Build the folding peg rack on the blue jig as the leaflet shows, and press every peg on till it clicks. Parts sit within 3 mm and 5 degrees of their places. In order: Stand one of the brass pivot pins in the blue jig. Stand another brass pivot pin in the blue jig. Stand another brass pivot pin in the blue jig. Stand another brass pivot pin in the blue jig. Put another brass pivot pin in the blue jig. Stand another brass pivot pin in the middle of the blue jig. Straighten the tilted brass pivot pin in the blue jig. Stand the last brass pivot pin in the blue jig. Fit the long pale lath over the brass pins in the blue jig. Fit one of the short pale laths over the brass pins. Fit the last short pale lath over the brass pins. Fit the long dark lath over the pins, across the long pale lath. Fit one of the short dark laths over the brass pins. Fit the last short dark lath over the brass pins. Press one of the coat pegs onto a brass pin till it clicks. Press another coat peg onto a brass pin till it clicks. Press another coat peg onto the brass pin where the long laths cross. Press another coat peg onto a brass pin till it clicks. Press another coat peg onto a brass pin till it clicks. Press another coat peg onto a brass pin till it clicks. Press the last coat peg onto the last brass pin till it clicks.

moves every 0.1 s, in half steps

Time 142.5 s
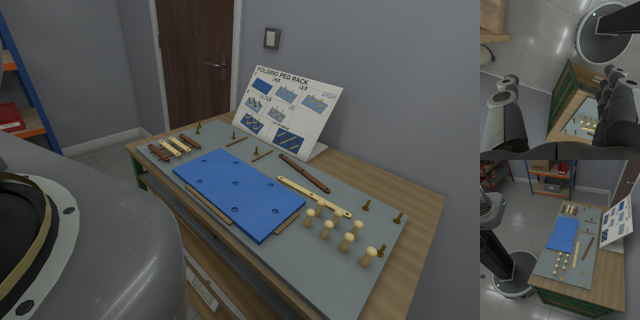C534 R572555220500600500410500543152t500408676i530590678m500590678r470590678e515418264

hold
B500500502
B500500509
B500500518
B500500526
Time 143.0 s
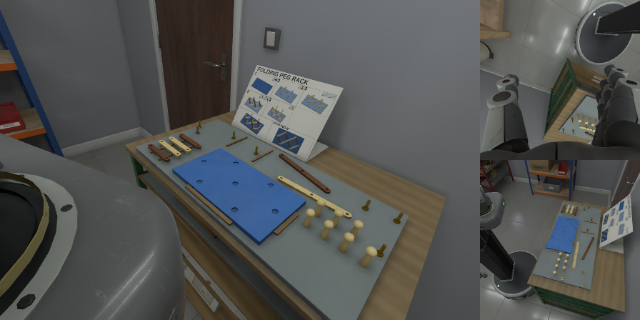C534 R573555225500600500408500539152t500408676i530590678m500590678r470590678e515418266

B500500534
R501500502 B500500541
B500500549
B500500555
B500500561
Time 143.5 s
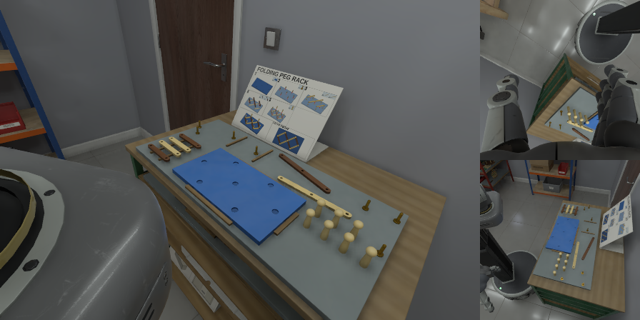C534 R576555244500600500403500524152t500408676i530590678m500590678r470590678e512418276

R498500501 B500500566
B500500570
B500500574
B500500577
B500500579
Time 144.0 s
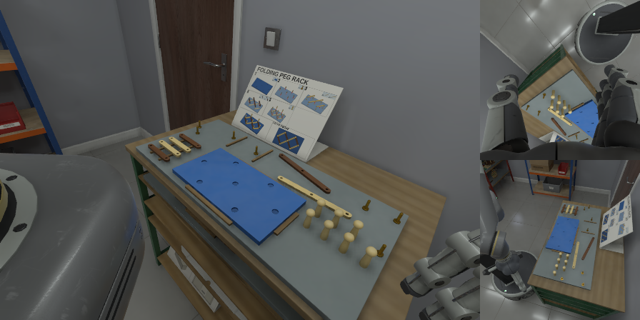C534 R572555281500600500400500493152t500408676i530590678m500590678r470590678e503418290

B500500580
B500500580
B500500580
B500500577
B500500574
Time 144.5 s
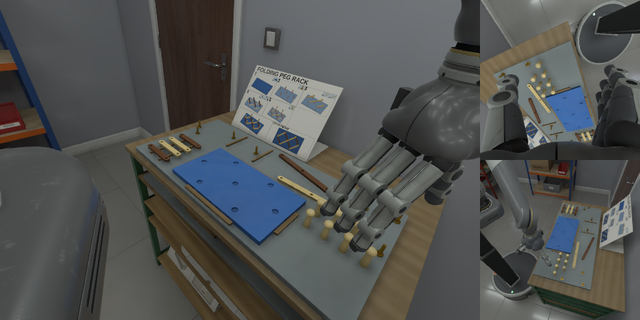C534 R560555312500600500406500466152t500408676i530590678m500590678r470590678e489418303

B500500571
B500500567
B500500562
B500500556
B500500549
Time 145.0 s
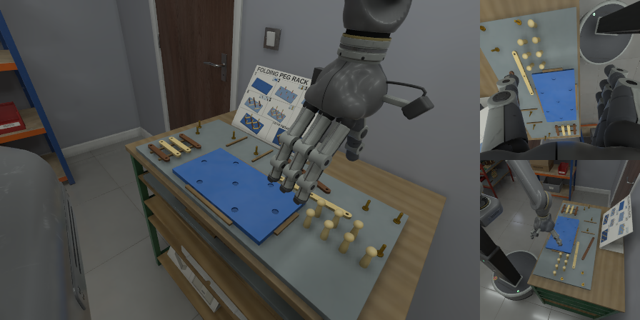C534 R540555337500600500419500442152t500408676i530590678m500590678r470590678e475418310

B500500542
B500500534
B500500526
B500500518
R501500498 B500500510
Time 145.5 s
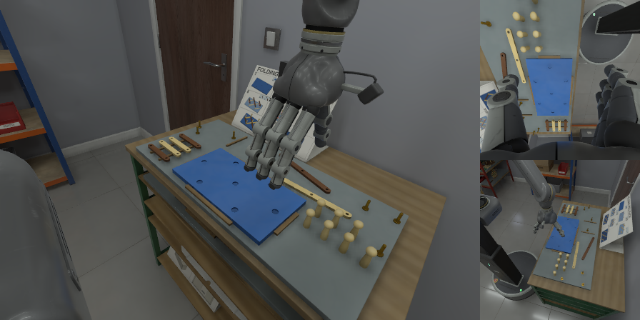C534 R530555346500600500425500434152t500408676i530590678m500590678r470590678e468418311

B503500503
B513500499
B528500496
R497500505 B541500494
B550500493
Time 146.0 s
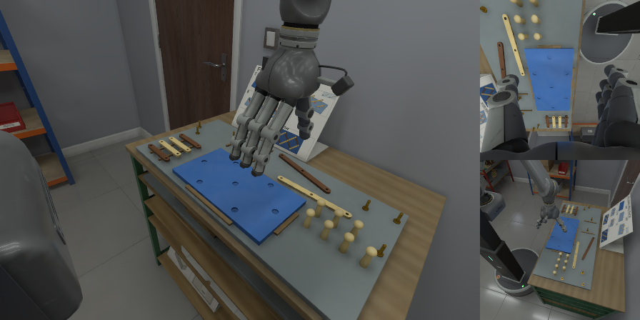C534 R522555356500600500425500434152t500408676i530590678m500590678r470590678e461418320

B555500493
B555499492
B550499493
B541500496
B529500498
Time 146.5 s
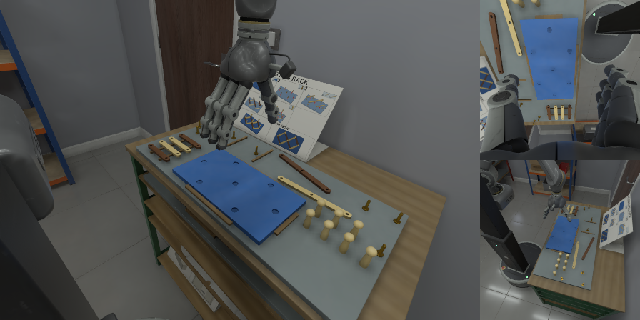C534 R506556375500600500423500436152t500408676i530590678m500590678r470590678e444418341

B515500498
B503500497
B499500492
B499500484
B500500476
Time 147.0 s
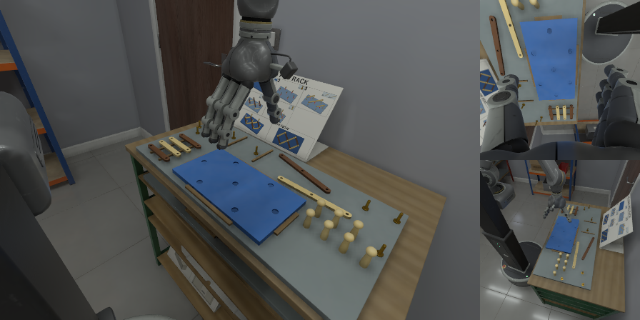C534 R509555373500600500421500439152t500408676i530590678m500590678r470590678e443418343

B500500468
B500500461
B500500455
R501500498 B500500449
B500500443
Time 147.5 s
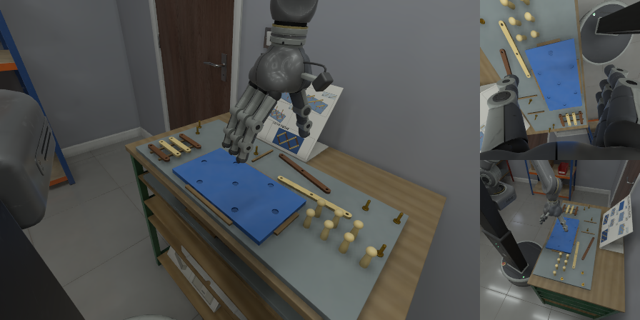C534 R523555358500600500412500453152t500408676i530590678m500590678r470590678e452418340

B500500438
B500500433
B500500429
B500500426
B500500423
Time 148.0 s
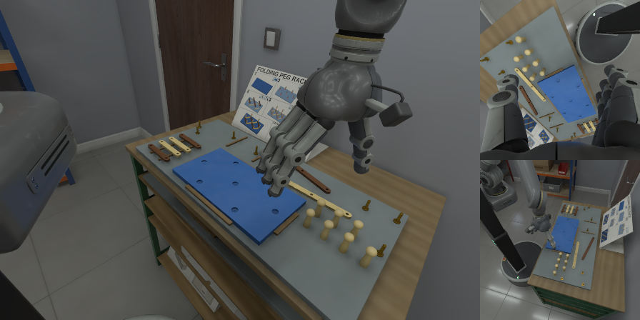C534 R539555329500600500402500479152t500408676i530590678m500590678r470590678e466418332

R500500498 B500500421
B500500420
B500500419
B500500418
B500500419
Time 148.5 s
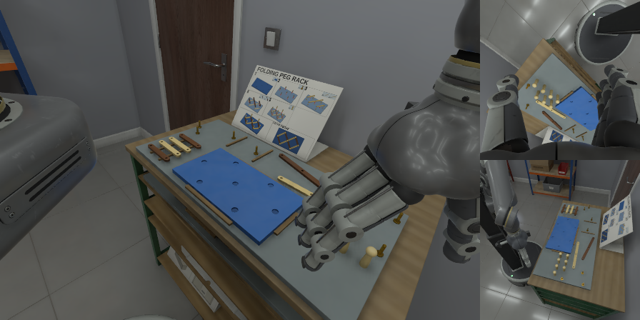C534 R547556296500600500400500507152t500408676i530590678m500590678r470590678e479418317

B500500422
B500500424
B500500427
B500500430
B500500435
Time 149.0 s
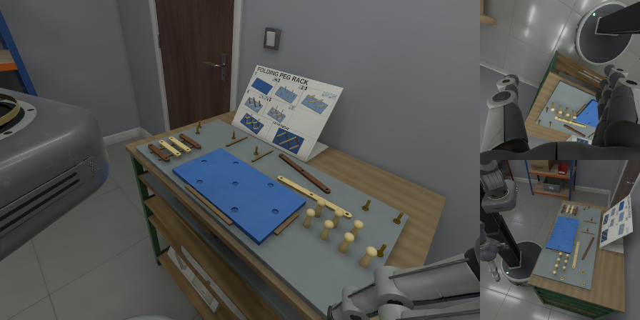C534 R545556258500600500408500538152t500408676i530590678m500590678r470590678e486418301

B500500440
B500500445
R501498502 B500500451
B500500458
B500500465
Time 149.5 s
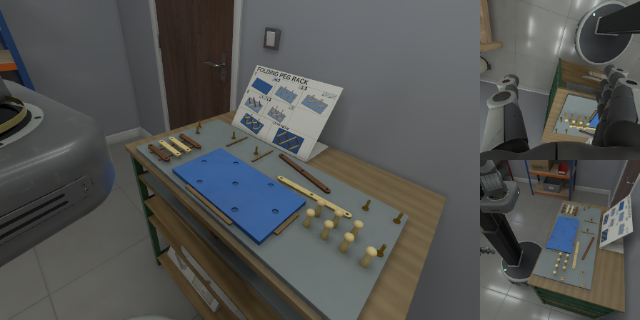C534 R538555236500600500417500555152t500408676i530590678m500590678r470590678e489418289

B500500472
B500500479
R500500503 B500500486
hold
hold
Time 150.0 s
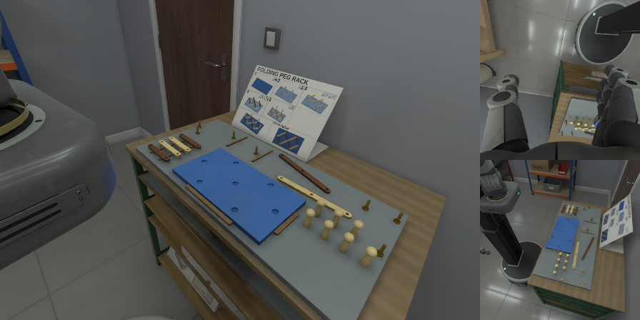C534 R535555230500600500420500560152t500408676i530590678m500590678r470590678e489418285

hold
hold
hold
Ri500504498r500504498
Ri500515493r500515493
Ri500524487r500524487
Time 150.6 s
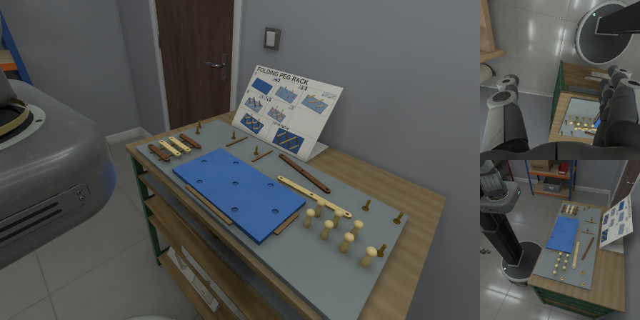C534 R535555231500600500420500560152t500408676i530600674m500590678r470600674e489418285

Ri500527483r500527483
Ri500520485r500520485
hold
hold
hold
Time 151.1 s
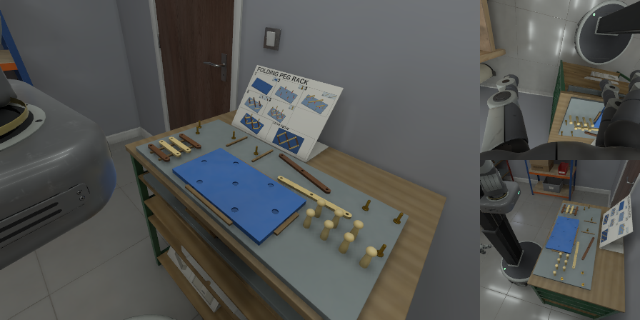C534 R535555231500600500420500560152t500407676i530624657m500590678r470624657e489418285

R502502511t500503500m500498500
R508504526t500511500i500501500m500489500r500501500
R513506543500496500500t500512500m500488500
R517510559500490500500t500510499m500490499
R522512576500482500500t500508499m500490499
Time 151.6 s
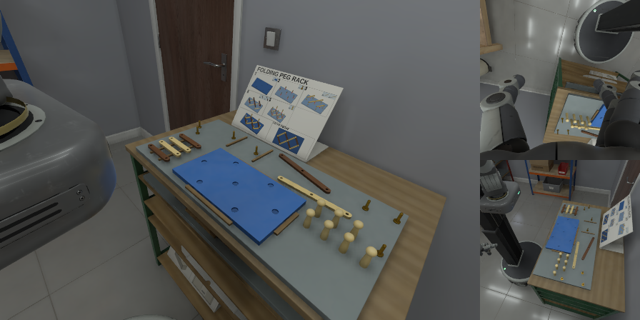C534 R538557242500600500417500555132t500421676i530625657m500576678r470625657e489417289

R524514587501474501500t500507500m500489500
R524514584501468501500t500507500m500488500
R522512576501464501500t500507500m500488500e501500518
R520512571501462501500t500507500m500488500e502500514
R520512571501464501500t500508500m500488500e505502517
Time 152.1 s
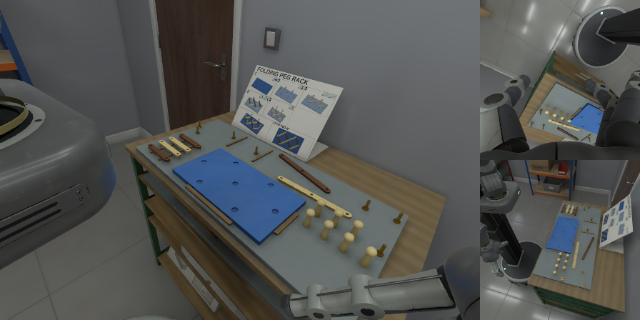C534 R545561264498600500403498525104t500431676i530625657m500558678r470625657e489417296

R520512571501464501500t500508499m500488500e505504520
R520512571501464501500t500509499m500488500e505506520
R519512570501462501500t500509500m500495500e508506520
R521510569500462500500t500510500m500495500e509506522
R522512570500464500500t500510500e511508523
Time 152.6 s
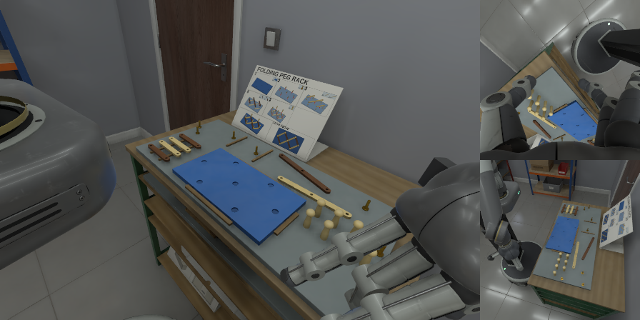C534 R550564284497600500401497489079t500443676i530625657m500545678r470625657e492419302

R520512571500464503500t500510500m500498500e512510522
R520512571500464503500t500499500m500499500
R522512570500464500500t500506499i500498502m500487498r500498502
R519512570500464500500t500503500i500499500m500499500r500499500
R519510570500464500500t500505500m500503500
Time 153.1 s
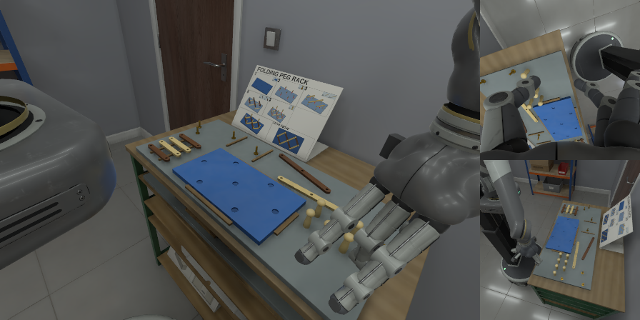C534 R556568303496600498411495455065t500451676i530622659m500539678r470622659e495423309

R519512570500464503500t500504500i500502498m500506501r500502498
R520512571500464503500i500503497r500503497
R520512571500464500500t500502500i500503497r500503497
R519510570500464500500i500505496r500505496e514518520
R519512570500464500500i500505496r500505496e515520522
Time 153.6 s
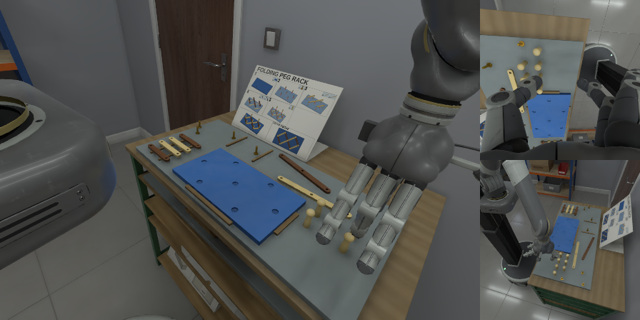C534 R562571323495600495432493427066t500454676i530621660m500543678r470621660e499428317

R522514570500464500500e516522526
R522516576500466500500e517526530
R522520581500468500500e519530535
R520524571499476499500e519534535
R517526559499486499500
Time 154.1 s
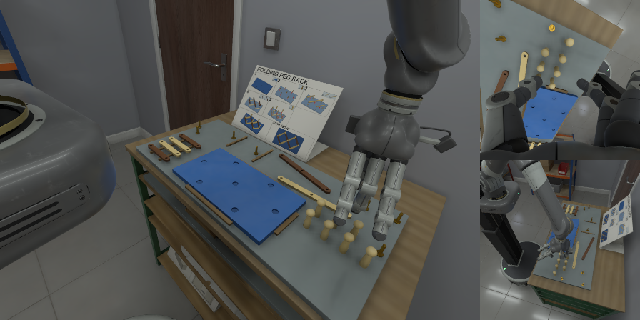C534 R567577344496600493456492411066t500454676i530625657m500543678r470625657e504436326

R510524537500494500500
R505520517
R503510506501500499500
hold
hold
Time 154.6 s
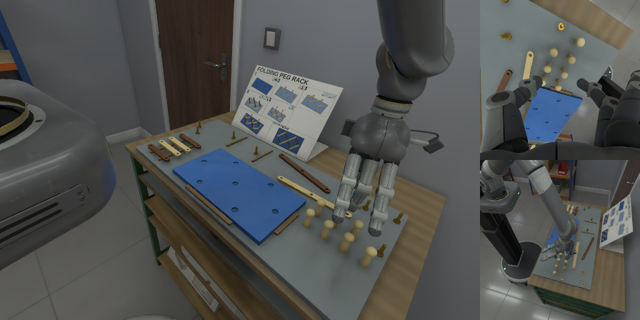C534 R569580348497600493457492410066t500454676i530625657m500543678r470625657e507440329

hold
hold
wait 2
R507506496500498500500t500508500m500492500
R514512492500496500500t500512500m500488500
R525518485500490500500t500512500m500488500
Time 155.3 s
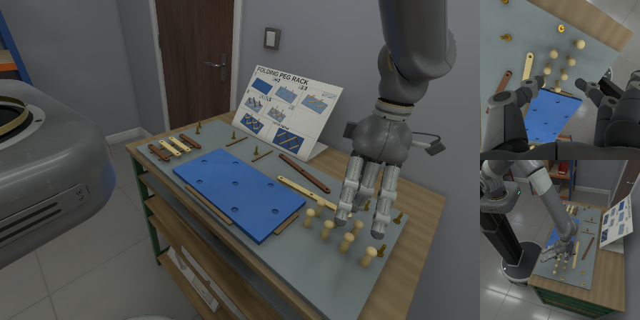C534 R570581347497600493459492409055t500459676i530625657m500537678r470625657e508441329

R533522480500482500500t500512500m500488500
R538526476500478500500t500512500m500488500
R539530477500474500500t500503500m500495499
R540532479501470499500t500512497i500497503m500482494r500497503
R540532476501470499500t500502500i500500499m500498500r500500499
